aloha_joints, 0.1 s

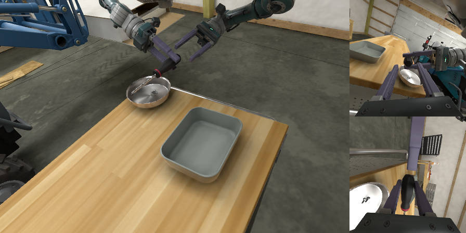R joints 47 31 -92 112 88 -31 44, 157 101 1073, -27 82 -50, -10 50 86, 34. L joints -43 9 -67 87 56 94 145, 100 82 1080, 96 28 -6, 27 -82 50, 52. Torso joints 766. Camera 419 609 1395, -30 -66 -69, -84 53 -14
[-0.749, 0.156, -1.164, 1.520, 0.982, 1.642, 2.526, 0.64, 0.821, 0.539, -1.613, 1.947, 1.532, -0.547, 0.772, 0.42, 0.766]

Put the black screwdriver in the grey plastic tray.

[-0.748, 0.156, -1.164, 1.521, 0.982, 1.641, 2.526, 0.64, 0.849, 0.556, -1.617, 1.943, 1.529, -0.579, 0.637, 0.02, 0.766]
